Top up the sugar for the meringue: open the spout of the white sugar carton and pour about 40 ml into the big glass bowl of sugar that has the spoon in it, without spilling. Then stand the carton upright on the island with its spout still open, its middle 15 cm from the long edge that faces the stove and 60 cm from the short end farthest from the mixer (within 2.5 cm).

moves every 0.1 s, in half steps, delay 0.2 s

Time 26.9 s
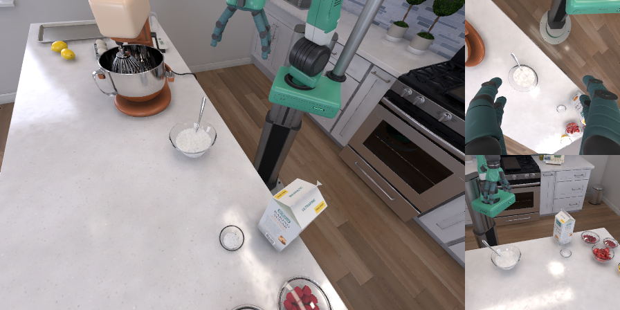C551 R512564400500600500595500468126t518426647i518574647m482574647r482426647e572495445

hold
R500506500
R500518500e500518500
R500534500e500536500
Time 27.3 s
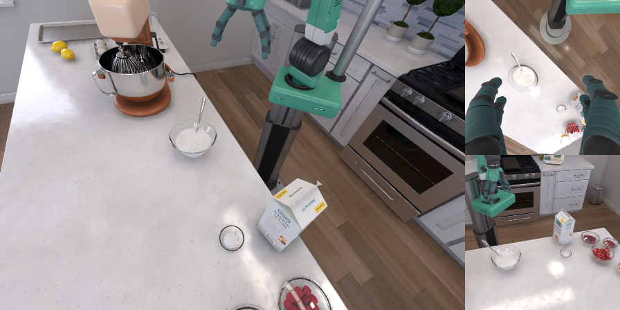C551 R512564400500600500595500468126t518426647i518574647m482574647r482426647e572495445

R500548500e500546500
R500552500e500544500
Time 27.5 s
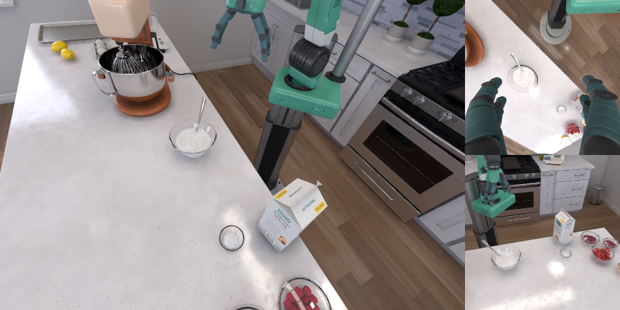C551 R512567400500600500595500468126t518426647i518574647m482574647r482426647e572496445

R500550500e500544500
R500546500e500544500
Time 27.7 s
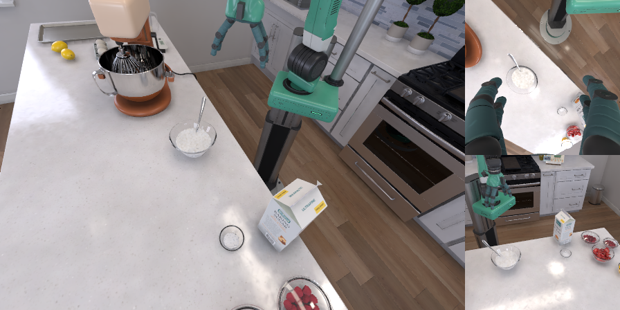C551 R512572400500600500595500468126t518426647i518574647m482574647r482426647e572500445

R500544500e500544500
R500540500e500544500
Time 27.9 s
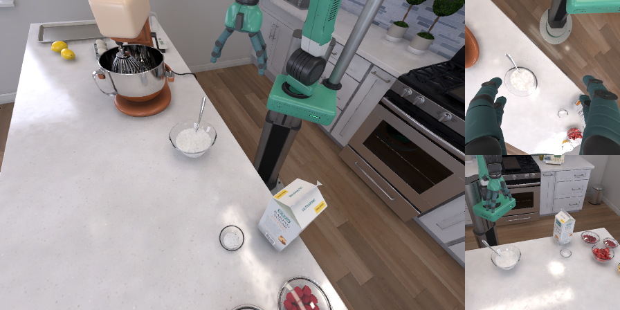C551 R512577400500600500595500468126t518426647i518574647m482574647r482426647e572505445

R500528500e502542501
hold
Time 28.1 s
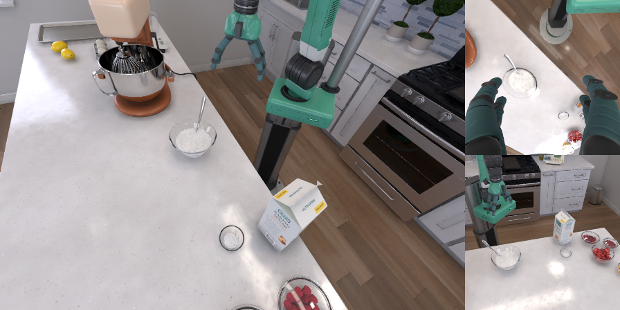C551 R512582400500600500595500468126t518426647i518574647m482574647r482426647e572509445

hold
hold
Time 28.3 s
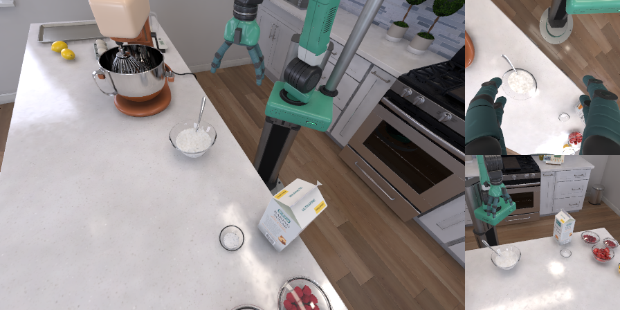C551 R512585400500600500595500468126t518426647i518574647m482574647r482426647e572514445

hold
hold
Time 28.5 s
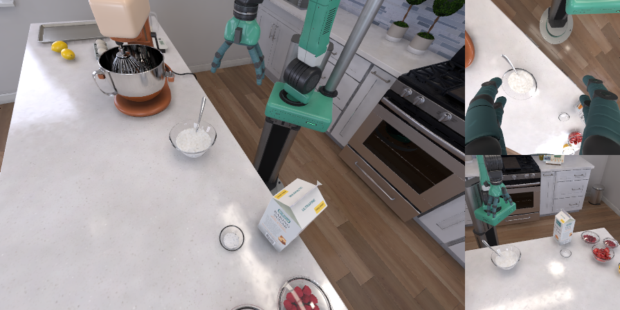C551 R512584400500600500595500468126t518426647i518574647m482574647r482426647e572515445

R503500493499506497500
R505500483499512493500
R509500469498520490500
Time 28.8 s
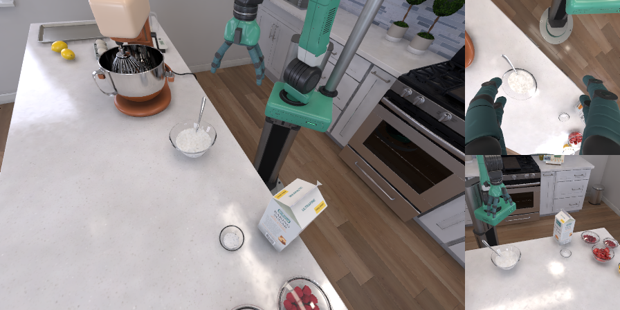C551 R512584400500600500595500468126t518426647i518574647m482574647r482426647e572515445

R511500459495526487500
R513500453494530484500
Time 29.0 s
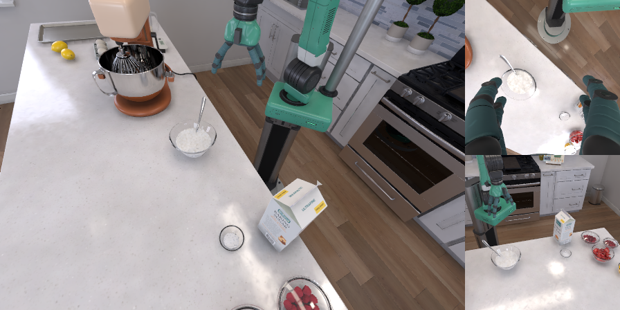C551 R513584399502600499593498464126t518426647i518574647m482574647r482426647e571515444

R513500453494532482500
R514500452494534482500
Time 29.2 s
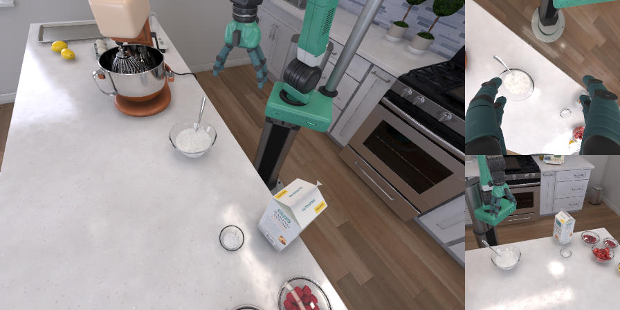C551 R514584395506600498590493456126t518426647i518574647m482574647r482426647e569515442

R515498450494534482500
R517498451494534482500
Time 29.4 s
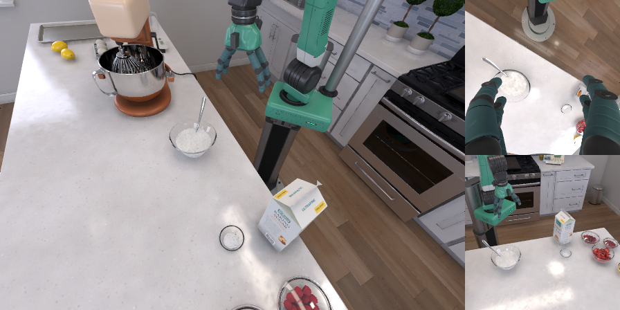C551 R515584390512599495583487446126t518426647i518574647m482574647r482426647e567516440

R516500452494534482500
R514500452494534482500
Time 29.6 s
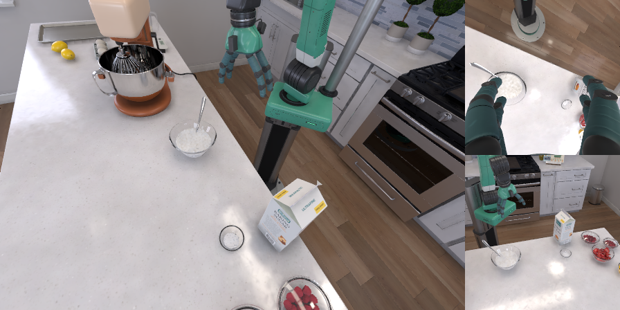C551 R517584384517598491575481437126t518426647i518574647m482574647r482426647e565517438

R514500452493532482500
R517500451493534482500
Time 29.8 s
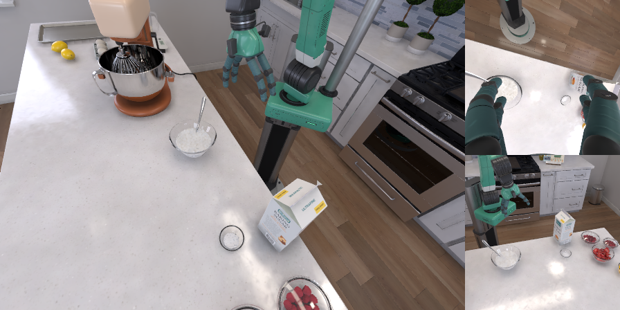C551 R519584379522597487565476428126t518426647i518574647m482574647r482426647e563518436

R516500452494534482500
R516500452494534482500
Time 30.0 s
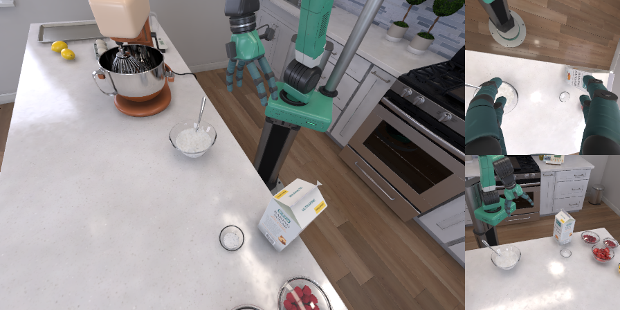C551 R521584374526595482555470422126t518426647i518574647m482574647r482426647e561518434

R514502452494532484500
R517502451494534482500
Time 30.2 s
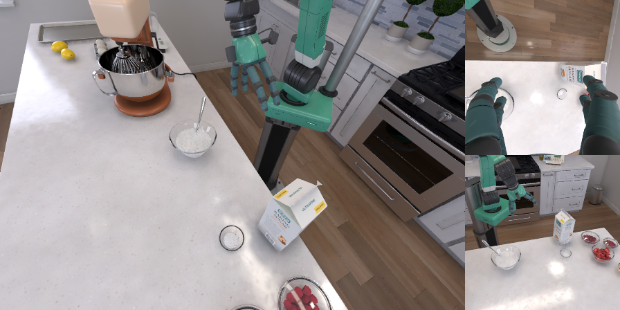C551 R523584369530593477543466416126t518426647i518574647m482574647r482426647e560519433

R517502451494534482500
R517502451493534482500
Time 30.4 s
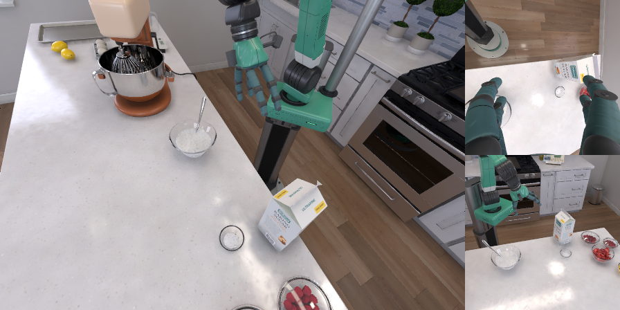C551 R524584364532590472530462413126t518426647i518574647m482574647r482426647e560519432

R516502452492534483500
R518502453494534484500
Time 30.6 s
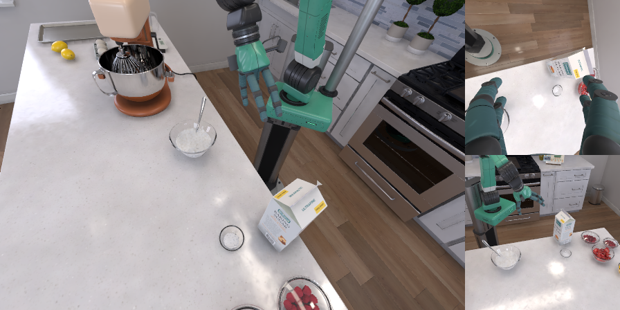C551 R526584358534588466517459410126t518426647i518574647m482574647r482426647e559520431

R518504453494534482500
R516504452494534482500
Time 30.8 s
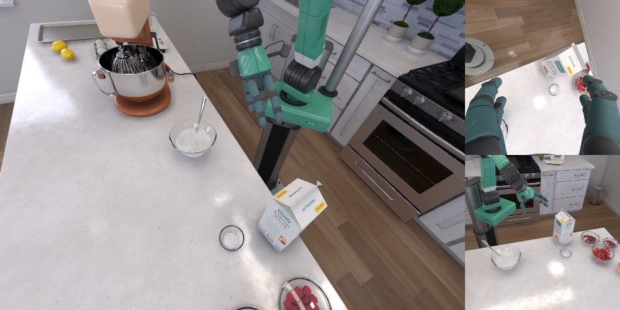C551 R528584353535585460503456410126t518426647i518574647m482574647r482426647e560520430

R516504452494534482500
R519504451494534482500
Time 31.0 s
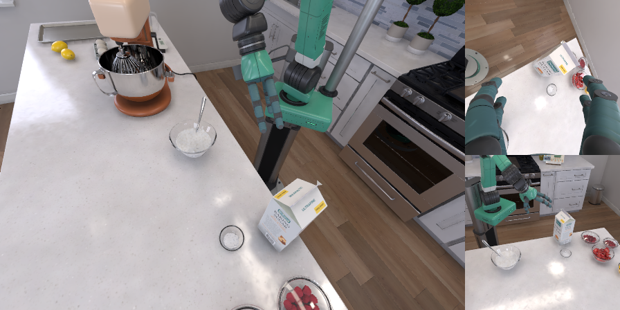C551 R530584348535582454490455412126t518426647i518574647m482574647r482426647e560520430

R519506451494532484500
R516506452494532484500
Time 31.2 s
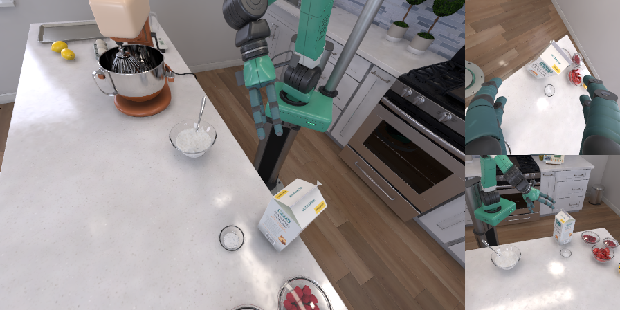C551 R531585343534579448476454414126t518426647i518574647m482574647r482426647e561520429

R516506452494534482500
R519504451493534482500
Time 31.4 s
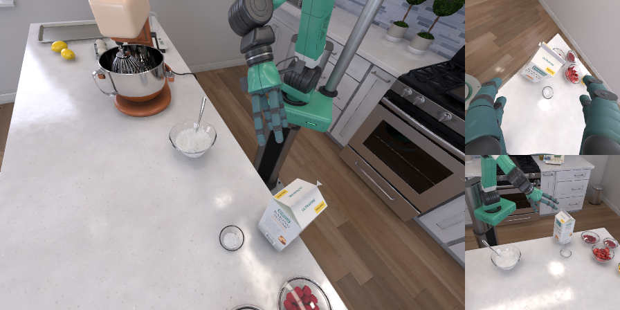C551 R533585338532576443463455419126t518426647i518574647m482574647r482426647e562520428

R519504451494534484500
R519504451494534484500
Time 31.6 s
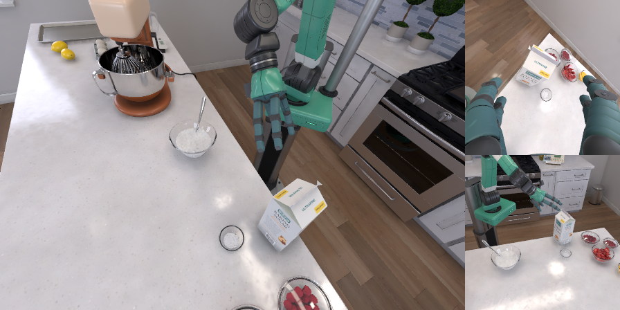C551 R535586332530573438451456425126t518426647i518574647m482574647r482426647e562520428

R518504453494534482500
R517506455494532482500
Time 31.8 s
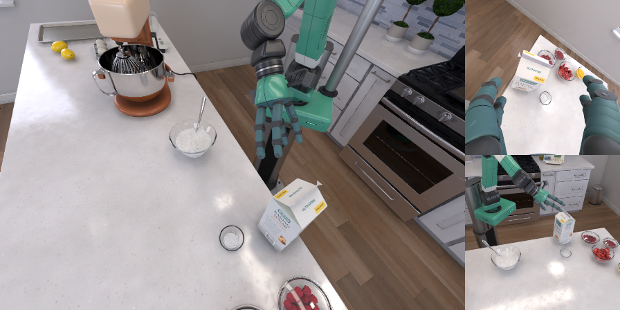C551 R537586327526570433440458432126t518426647i518574647m482574647r482426647e564520427

R515506459496528485500
R512504466496522490500
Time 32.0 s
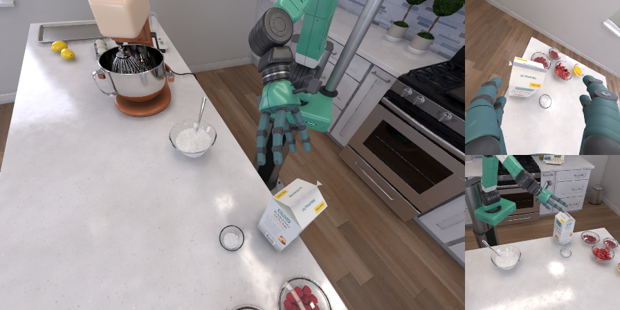C551 R539586322522567429429461441126t518426647i518574647m482574647r482426647e565520426

R508502477497516492500
R505500489
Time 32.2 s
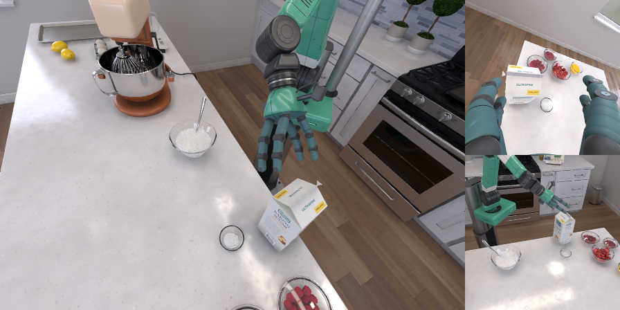C551 R540587318518565426422464450126t518426647i518574647m482574647r482426647e566520425

R502500496
hold
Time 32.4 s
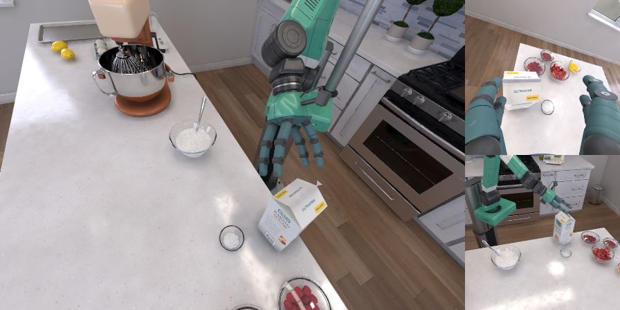C551 R541587315515563424418466455126t518426647i518574647m482574647r482426647e566520424

hold
R504510491
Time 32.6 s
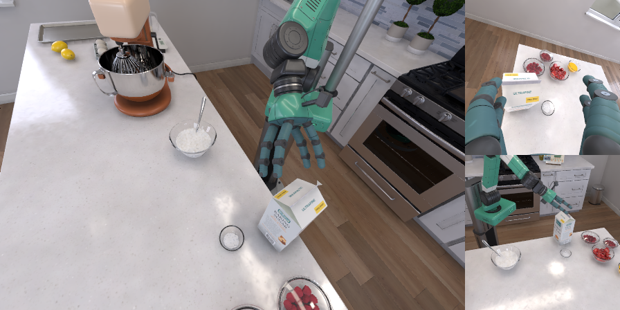C551 R541587314515563424417466456126t518426647i518574647m482574647r482426647e567520424

R509518484
R514526478
R516524478
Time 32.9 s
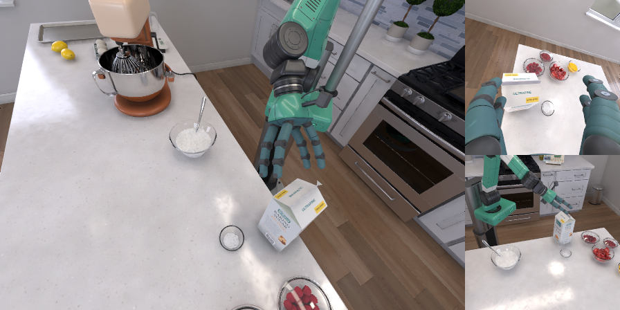C551 R541588314515563424417466456126t518426647i518574647m482574647r482426647e566520423

R517522481
R516518483
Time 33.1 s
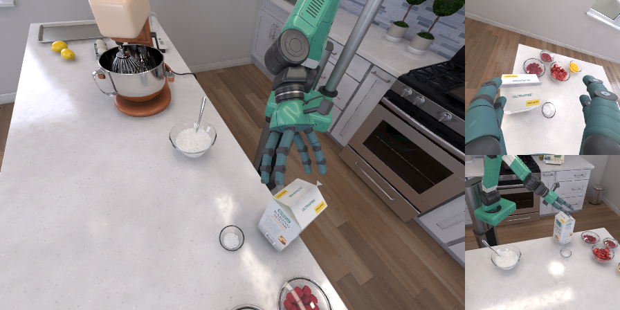C551 R543590312515563424417466456126t518426647i518574647m482574647r482426647e566521421

R513514486
R508508491
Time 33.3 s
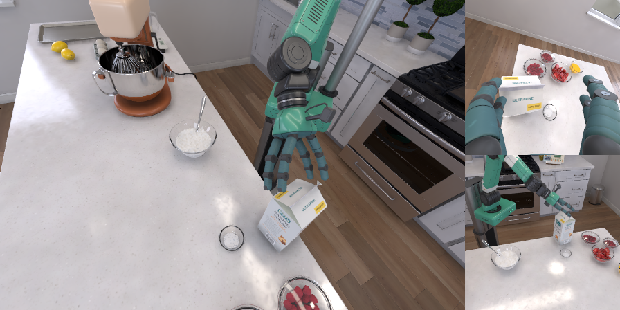C551 R545593310515563424417466456126t518426647i518574647m482574647r482426647e566522419

R510504498
R511502505
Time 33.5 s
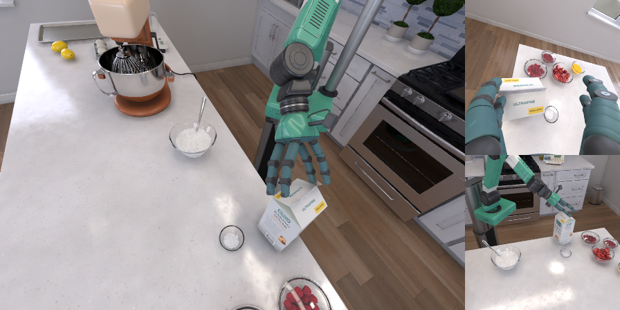C551 R546594308515563424417466456126t518426647i518574647m482574647r482426647e566522418

R514502508
R514502508
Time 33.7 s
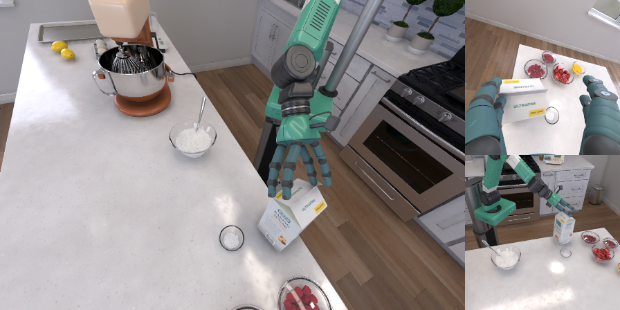C551 R547595308515563424417466456126t518426647i518574647m482574647r482426647e566522417

R517506507500502500500
R517508505
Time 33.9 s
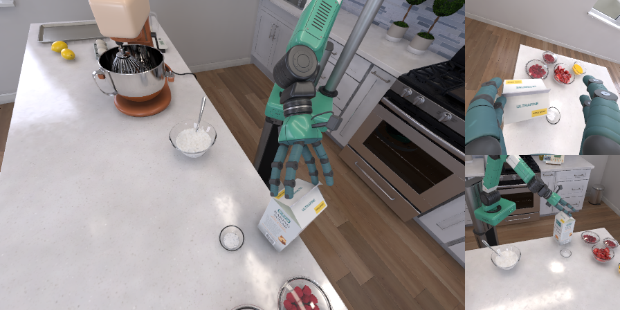C551 R548595308515563424417466456126t518426647i518574647m482574647r482426647e567522418

R519512506
R517514505
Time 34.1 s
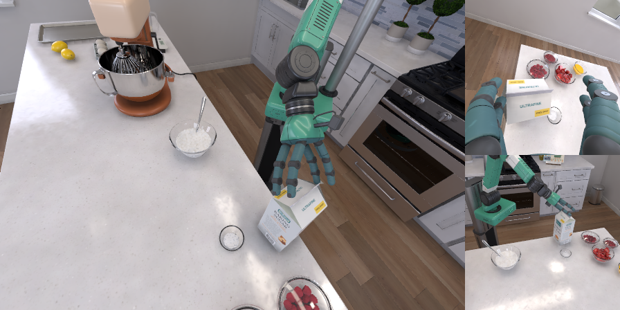C551 R550595309514563424417466456126t518426647i518574647m482574647r482426647e568522419

R515514506
R513514505
